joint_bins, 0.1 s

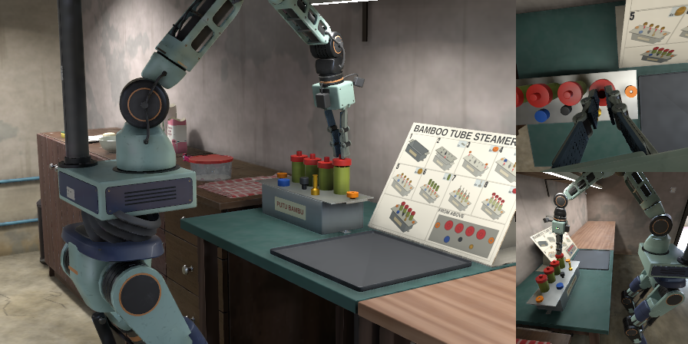R joints 23 35 35 95 -26 46 13, 604 31 990, 20 3 -98, 14 -99 0, 14. Torso joints 373. Base. Camera -650 -1540 1283, 53 83 -17, 84 -54 -1

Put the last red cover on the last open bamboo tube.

128 129 128 128 128 127 128 17 128 128 128 128
